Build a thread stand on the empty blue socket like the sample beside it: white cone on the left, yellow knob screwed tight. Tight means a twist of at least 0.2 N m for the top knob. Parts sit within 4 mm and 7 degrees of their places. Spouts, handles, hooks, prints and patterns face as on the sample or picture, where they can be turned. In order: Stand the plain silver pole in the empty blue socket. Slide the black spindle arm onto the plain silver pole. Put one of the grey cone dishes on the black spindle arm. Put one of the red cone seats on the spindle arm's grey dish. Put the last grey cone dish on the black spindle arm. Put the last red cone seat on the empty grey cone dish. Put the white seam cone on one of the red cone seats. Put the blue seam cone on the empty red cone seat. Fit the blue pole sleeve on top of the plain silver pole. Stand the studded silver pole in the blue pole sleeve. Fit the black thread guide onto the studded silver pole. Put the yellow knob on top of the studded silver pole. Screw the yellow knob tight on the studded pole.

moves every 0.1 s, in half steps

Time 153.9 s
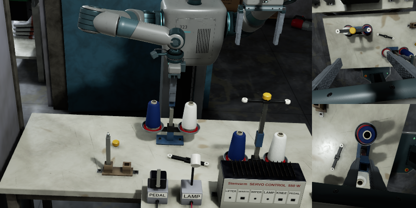C530 R525741676500600500503500600024e442662693 L594662640500600500400500493128e633630707

R501498501
R503500500
R504504499
R504508499
R503510500
R501510501
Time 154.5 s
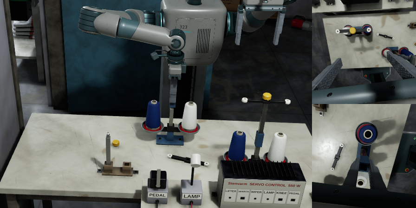C530 R525742675500600500502500600024e443662692 L594662640500600500400500493128e633630707

R501510501
R501512501
R501512501
R500512503
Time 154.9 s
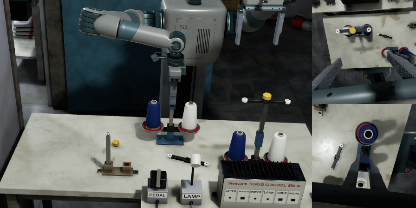C530 R525744675500600500503500600024e443664692 L594662640500600500400500493128e633630707

R500512503
R500512503e503504497
R501512501
R503510503
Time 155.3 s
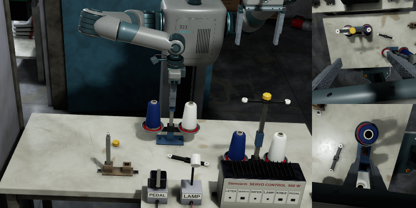C530 R525747675500600500503500600024e443664691 L594662640500600500400500493128e633630707

R503510503
R500512503
R501512501
R501512501
